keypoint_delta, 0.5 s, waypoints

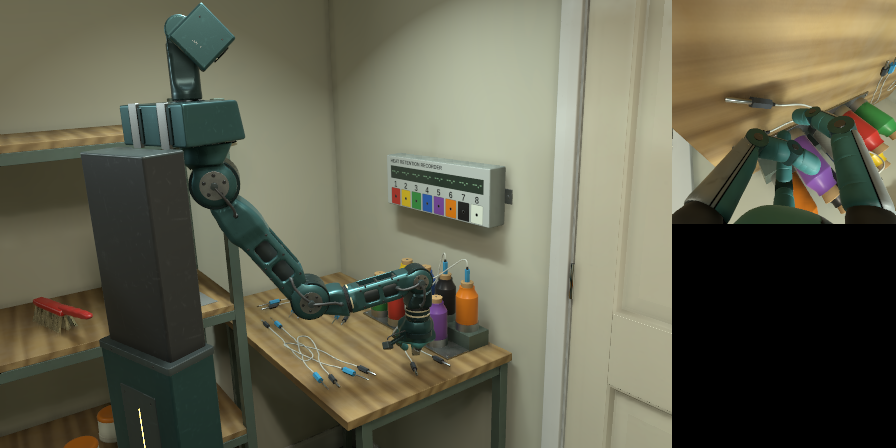R 169 704 1372, -2 80 59, -3 -59 80, 29, tips 0 29 107, 17 10 152, -17 10 152. Base. Camera 755, -1 25 97, 100 5 0

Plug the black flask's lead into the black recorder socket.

R501539479499498501498504494t500500500i501500500m500500500
